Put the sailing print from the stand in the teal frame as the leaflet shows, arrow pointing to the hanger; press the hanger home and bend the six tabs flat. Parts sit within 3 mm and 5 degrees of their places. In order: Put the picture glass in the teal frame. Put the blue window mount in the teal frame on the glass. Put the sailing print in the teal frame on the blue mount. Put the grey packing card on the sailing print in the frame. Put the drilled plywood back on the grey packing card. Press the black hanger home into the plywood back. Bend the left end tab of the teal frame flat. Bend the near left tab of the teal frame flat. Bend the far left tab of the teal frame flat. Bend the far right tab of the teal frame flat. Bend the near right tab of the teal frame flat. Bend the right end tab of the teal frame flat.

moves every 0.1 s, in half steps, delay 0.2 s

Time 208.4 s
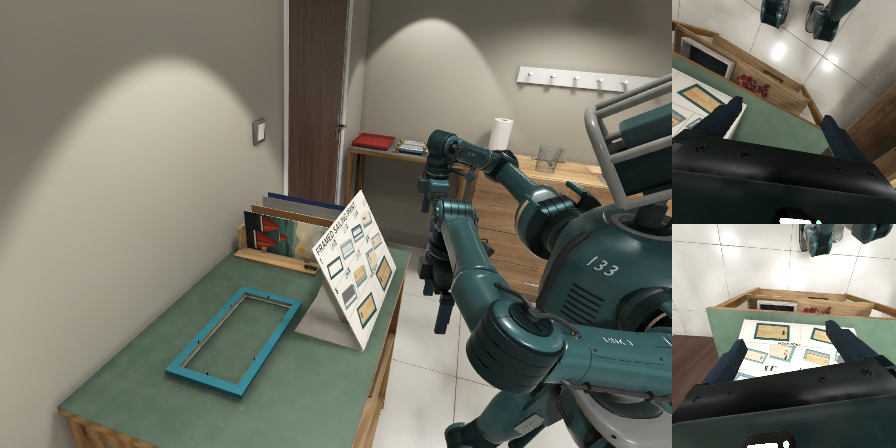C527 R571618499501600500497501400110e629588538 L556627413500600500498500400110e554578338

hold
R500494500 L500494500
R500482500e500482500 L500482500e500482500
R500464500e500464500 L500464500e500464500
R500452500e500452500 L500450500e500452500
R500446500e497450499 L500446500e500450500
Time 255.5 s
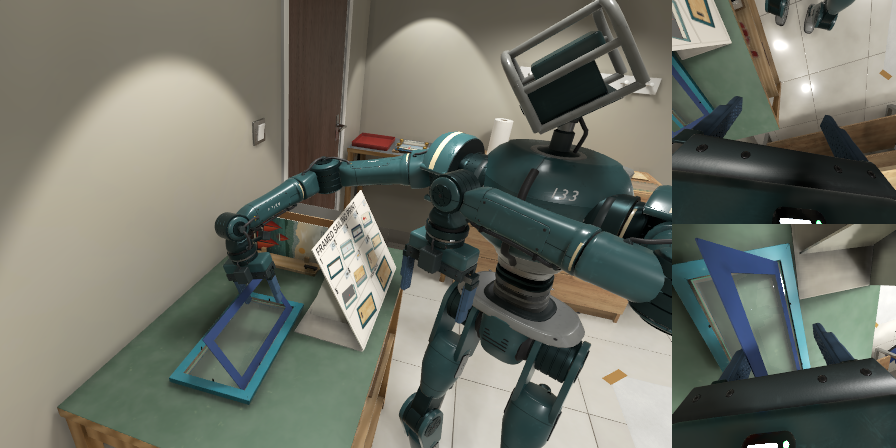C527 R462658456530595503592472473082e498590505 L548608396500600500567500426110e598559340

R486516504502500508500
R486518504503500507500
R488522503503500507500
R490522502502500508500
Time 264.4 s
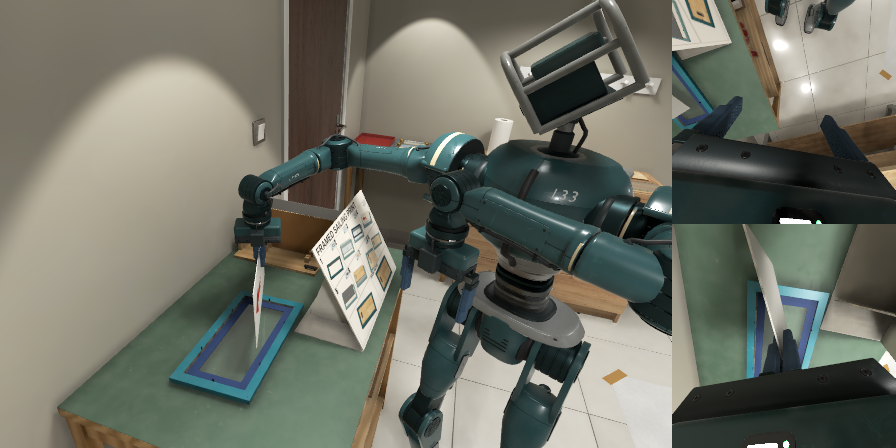C527 R458643472501599511600498505001e504580523 L548608396500600500567500426110e598559340

R520532453498534501500
R510536475498526501500
R505526491500514500500
R501510497
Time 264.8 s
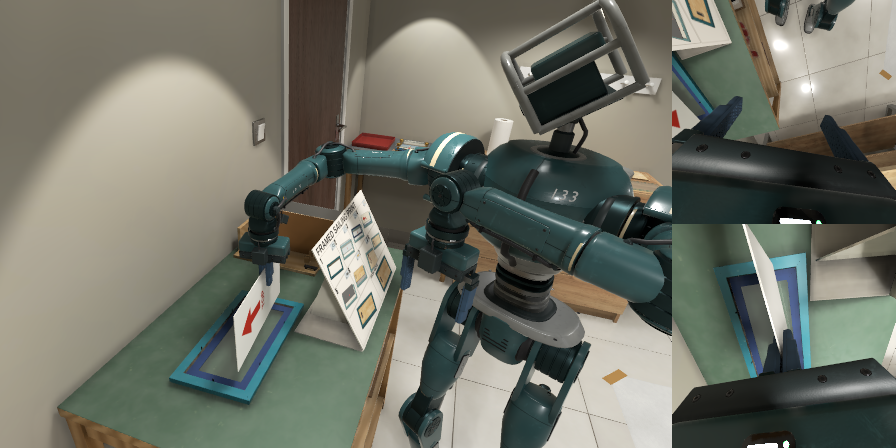C527 R464647457502600509598500478001e501584516 L548608395500600500567500426110e598559340

hold
hold
R511506495498500496500
R520512491497500493500
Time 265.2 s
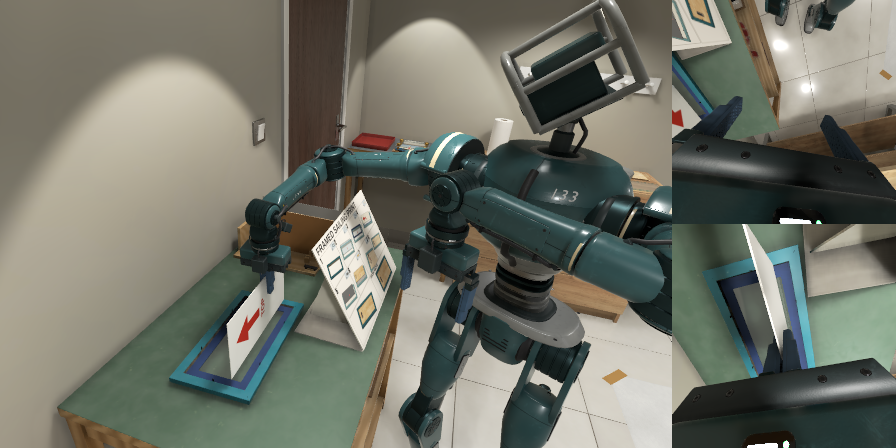C527 R465650456502600509596500472001e501585515 L548608396500600500567500426110e598559340

R518516491496500491500
R512516497494502492500
R504516500497502493500
R503516501
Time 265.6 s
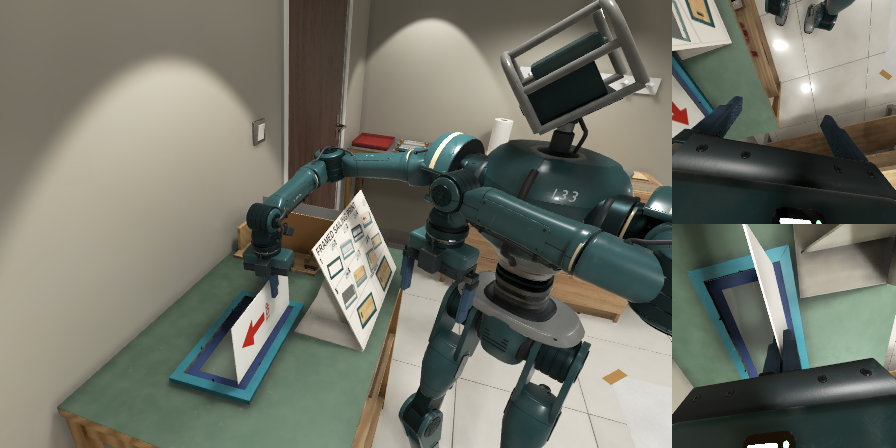C527 R468653455507599507596495472001e501586514 L548608395500600500567500426110e598559340

R501512502498500496500
R500506504500500496500
R497504504501500493500
R496506497501498488540
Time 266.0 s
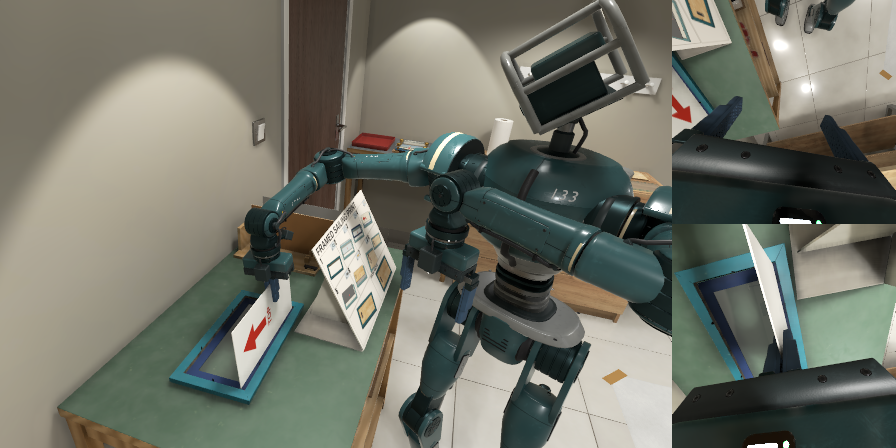C527 R468656455511599505595491472001e501587514 L548608395500600500567500426110e598559340

R490506498499500485540
R487504500495500480540
R484504503492500479540
R484506503492500479540
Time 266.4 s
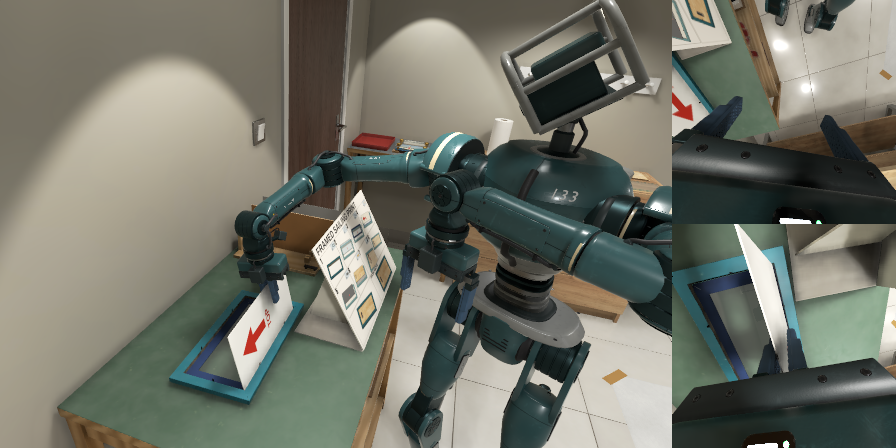C527 R467657455520598506594482472015e500588511 L548608395500600500567500426110e598559340

R487506502496500486540
R492506502500500496540
R490506502502500504540
R486506504503500505540
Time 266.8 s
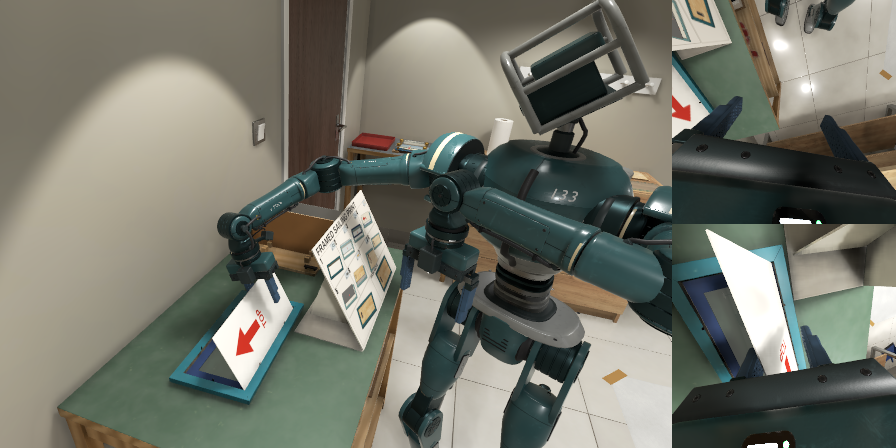C527 R464658456532595502591469473051e498590506 L548608395500600500567500426110e598559340

R486508504502500508540
R486510504502500508537
R486512504503500507500
R486512504503500507500
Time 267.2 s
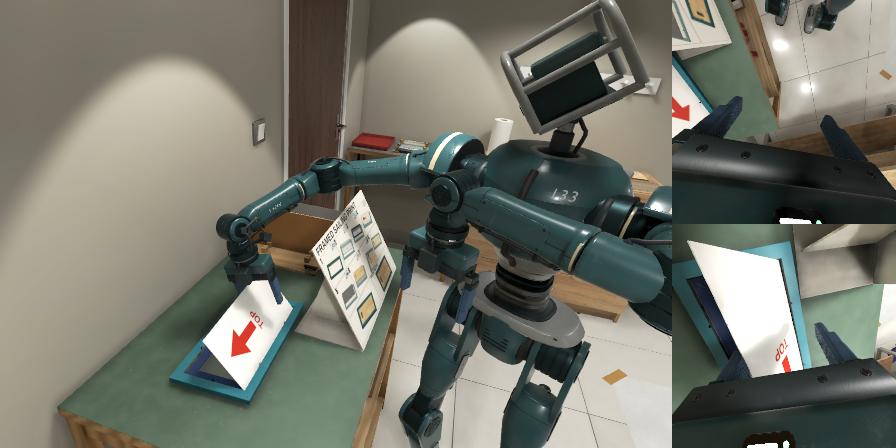C527 R462659456528596503592474472087e498590505 L548608395500600500567500426110e598559340

R486516504502500508500
R486518504502500508500
R488520503501500506500
R490522502503500505500
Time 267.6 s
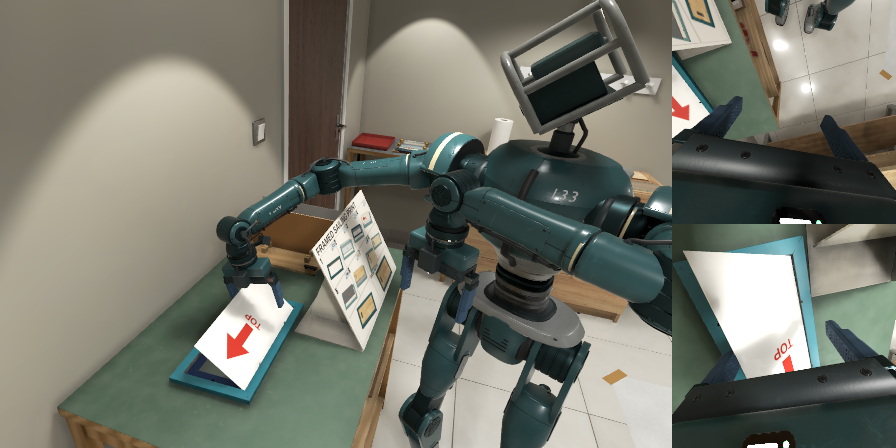C527 R459662457523597505594479472110e498591505 L548608395500600500567500426110e598559340

R488522503503500507500
R488522503502500508500
R486524504502500508500
R485528505502500508500
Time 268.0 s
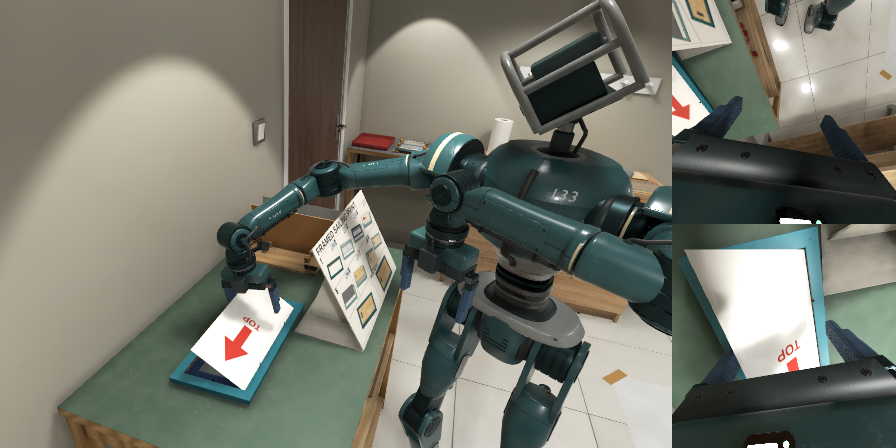C527 R456667458518598506595484472110e498592504 L548608396500600500567500426110e598559340

R485530505503500507500
R485530505503500507500
R486530502501500506500
R488528503501500506500
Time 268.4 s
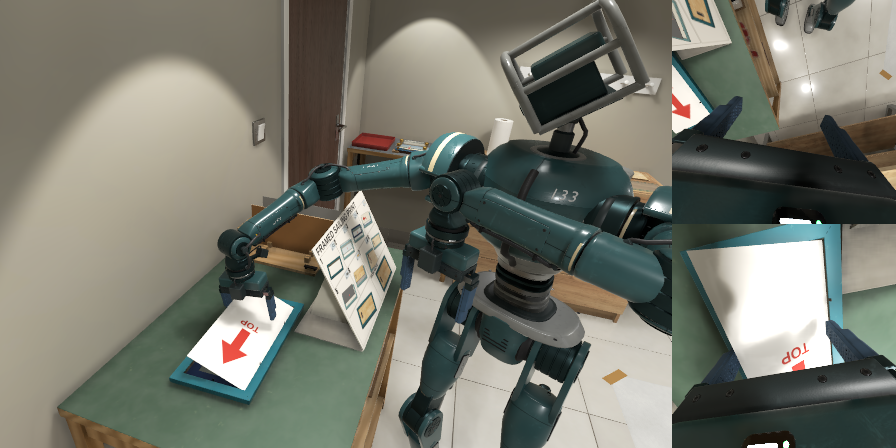C527 R453672459513599508595490472110e498594502 L548608396500600500567500426110e598559340

R488518503
R490508502
R492502502
R493500503
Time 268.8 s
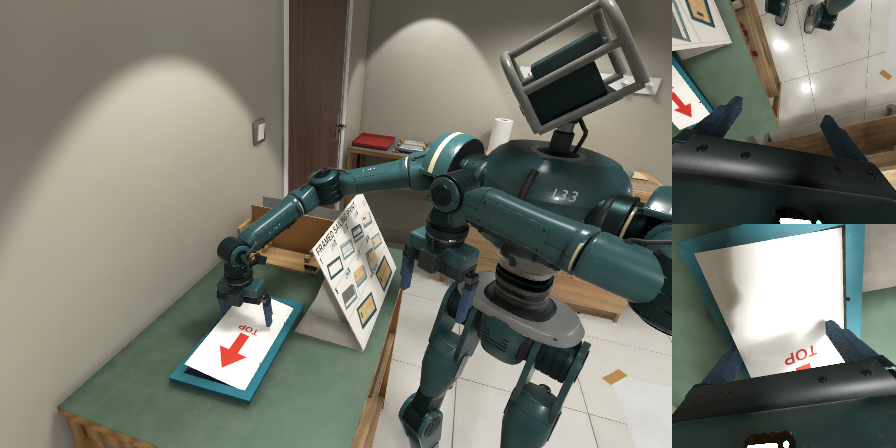C527 R451677460510599509596493472110e498596500 L548608396500600500567500426110e598559340

R492500502
R492500502501500502500
R490502502503500505500
R490504502502500510500
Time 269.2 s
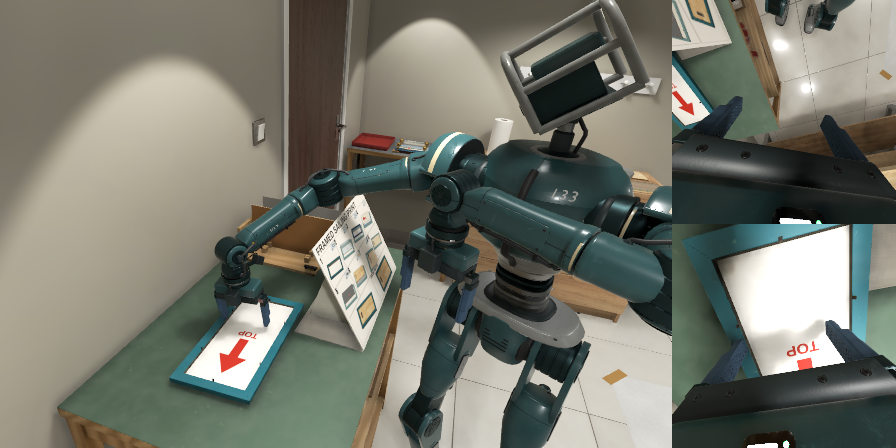C527 R449677460510599509596493472110e498597499 L548608396500600500567500426110e598559340

hold
R497502504
R499500503
hold
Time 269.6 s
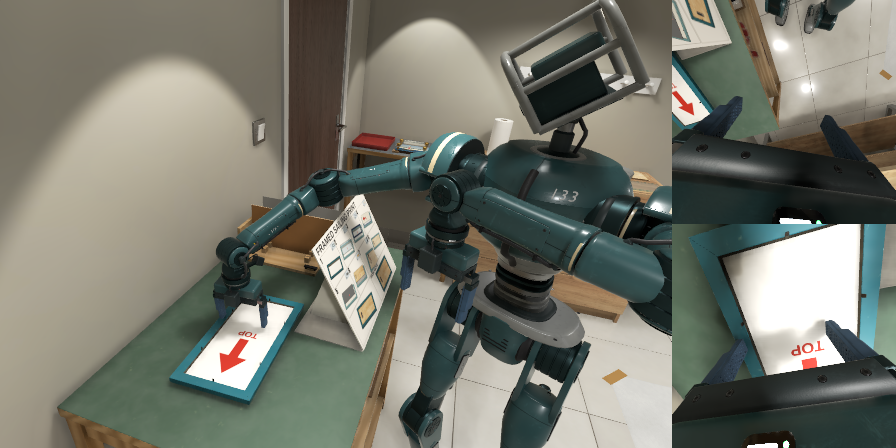C527 R447678460505599510596498472110e498597499 L548608396500600500567500426110e598559340

R500494500500500500460e498490501
R501468506500498500460
R502442519500494500460
R508436549501484502460
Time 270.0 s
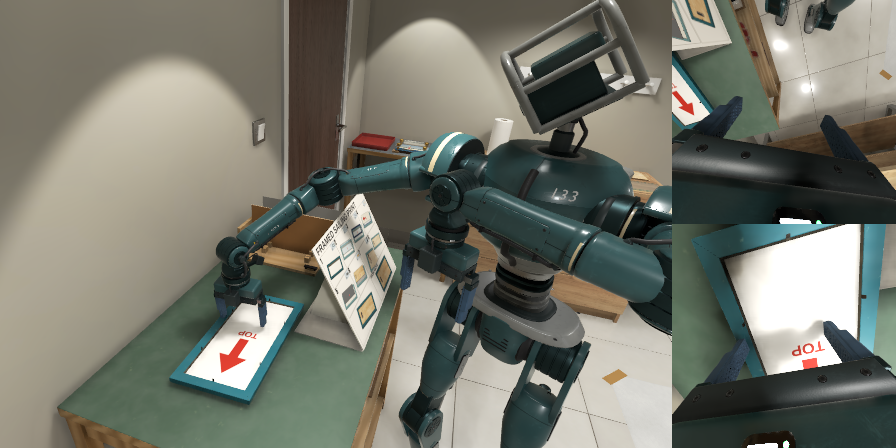C527 R447677461505599510596498472100e498596499 L548608396500600500567500426110e598559340

R513444578501472502460
R515454597503466501460
R514460600504464503460
R515462601504464503460
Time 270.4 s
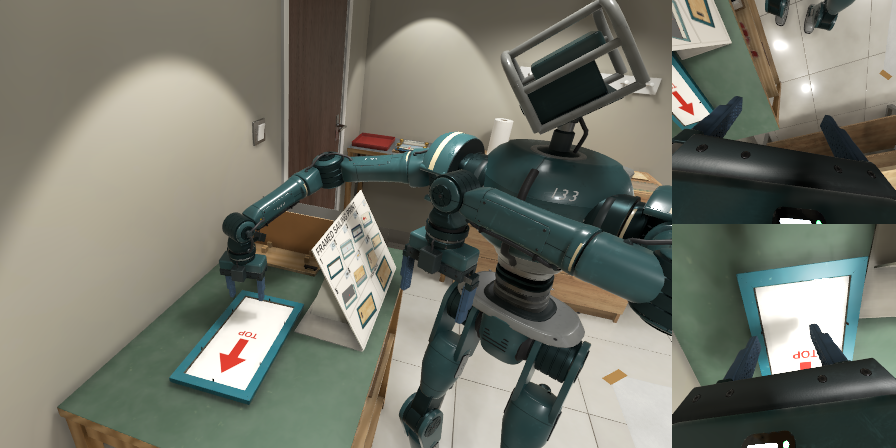C527 R449664473503599511599499486064e500589511 L548609396500600500567500426110e598559340

R517462601501464502468
R517462601503464501500
R514460600503464501500
R513458598504464503500
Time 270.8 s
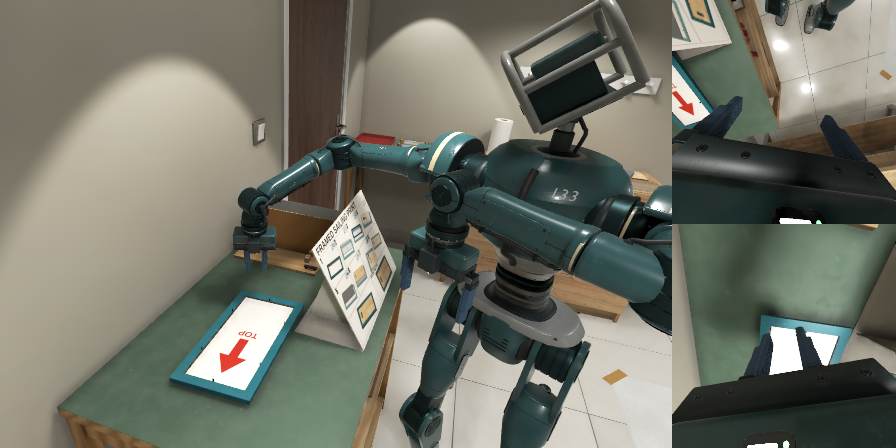C527 R452656494498599513599500512028e508581528 L548608396500600500567500426110e598559340

R516458599502464504500
R517460601503466501500
R514460600503466501500e558472543
R514462600504464503500
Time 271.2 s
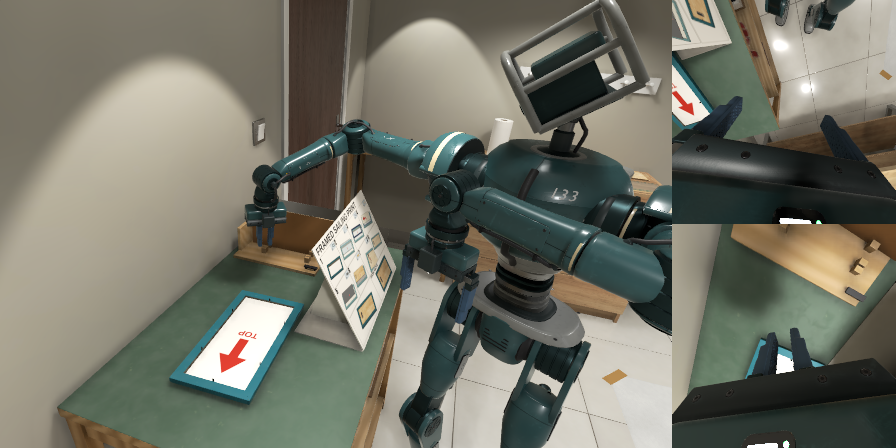C527 R456648514493599513593501538019e519572541 L548608395500600500567500426110e598559340

R515466601502464504500
R516470603504464503500
R516474603504464503500
R517480605504464503500
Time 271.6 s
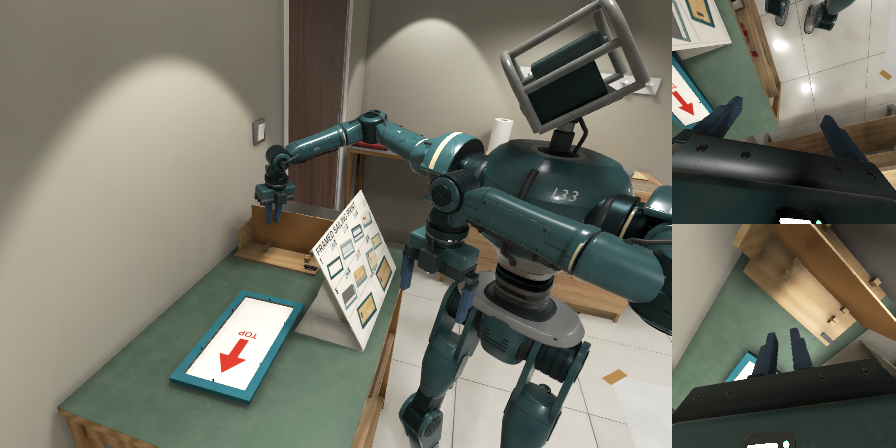C527 R459640536489599513580501560019e531566550 L548608396500600500567500426110e598559340

R517484607504464503500
R517490607504464503500e538502515
R517496605504464503500e530510512
R516502603504466503500e522514509
